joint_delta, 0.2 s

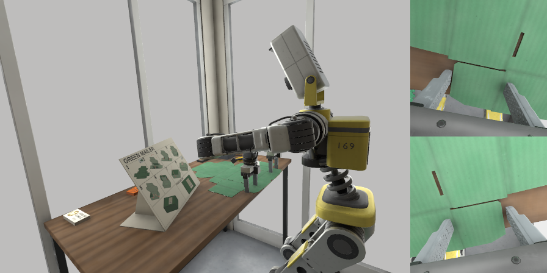R joints 98 79 -123 130 -104 69 54, 301 -301 14, 0 3 -100, -3 -100 -3, 80. L joints 81 17 -102 114 -104 78 98, 309 1 14, 0 -4 -100, -3 -100 4, 80. Torso joints 371. Base. Camera -95 848 438, 62 -77 -17, -79 -61 -7

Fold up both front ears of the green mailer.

R504502507509511501501499 L502503508505503495500499 B500500500
